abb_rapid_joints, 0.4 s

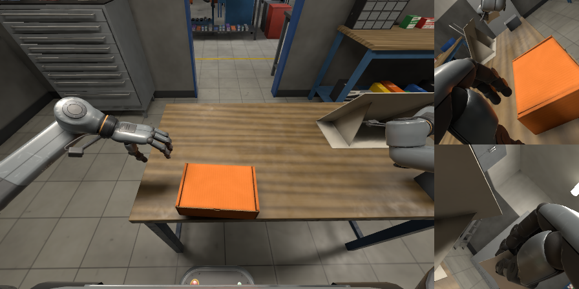R joints 72 100 -111 96 7 -69 118, 540 -699 1008, 15 -70 -70, 44 -59 68, 0, tips 17 41 123, 24 54 124, 6 52 124, -13 48 121. L joints 11 68 -13 104 -64 72 112, 447 196 973, 2 -26 -97, -11 96 -26, 66, tips 17 -6 124, 27 -88 125, 6 -88 125, -16 -88 121. Torso joints 637. Base. Head 0 49. Camera 128 0 1390, 66 0 -75, 0 -100 0
T_ROB_R: MoveAbsJ [72.5,99.9,-111.5,95.9,7.4,-68.7,117.9], vmax, fine, tool0;
T_ROB_R: g_MoveTo 0.0;
T_ROB_R: Set_thumb [16.7,41.1,122.9];
T_ROB_R: Set_index [24.1,54.0,124.2];
T_ROB_R: Set_middle [5.6,51.7,124.1];
T_ROB_R: Set_ring [-12.7,48.2,120.8];
T_ROB_L: MoveAbsJ [11.3,67.5,-12.6,104.4,-64.0,71.7,112.1], vmax, fine, tool0;
T_ROB_L: g_MoveTo 65.7;
T_ROB_L: Set_thumb [16.6,-5.9,123.9];
T_ROB_L: Set_index [27.3,-88.0,124.8];
T_ROB_L: Set_middle [5.6,-88.1,124.5];
T_ROB_L: Set_ring [-16.3,-88.2,121.3];
Set_torso [637.4];
Set_base [0.0,0.0,0.0];
Set_head [0.1,48.7];

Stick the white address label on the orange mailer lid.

T_ROB_R: MoveAbsJ [72.9,106.7,-107.6,109.9,4.9,-58.7,113.8], vmax, fine, tool0;
T_ROB_R: Set_thumb [19.6,59.2,115.5];
T_ROB_R: Set_index [23.2,45.6,121.1];
T_ROB_R: Set_middle [5.6,46.7,121.6];
T_ROB_R: Set_ring [-12.8,46.3,120.0];
T_ROB_L: g_MoveTo 65.6;
T_ROB_L: Set_thumb [16.7,-6.0,123.9];
T_ROB_L: Set_index [27.4,-87.6,124.8];
T_ROB_L: Set_middle [5.6,-87.6,124.5];
T_ROB_L: Set_ring [-16.2,-88.1,121.3];
